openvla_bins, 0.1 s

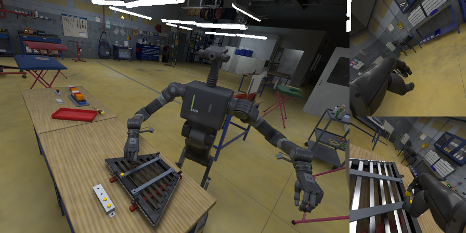R -217 252 867, -9 99 10, 20 12 -97, 4, tips 18 33 106, 18 60 108, 6 45 62, -10 42 56, -22 42 51. L 526 374 682, -22 97 6, 13 -3 99, 23, tips 16 -28 125, 24 -65 126, 6 -65 125, -10 -40 66, -22 -39 60. Base. Camera 1587, 15 -89 -43

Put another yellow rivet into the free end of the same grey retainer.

140 124 140 134 115 124 0 128 128 128 128 128 128 128 128 128 128 128 128 128 128 128 128 128 128 128 128 128 60 128 128 128 128 128 128 128 128 128 128 128 128 128 128 128 128 128 128
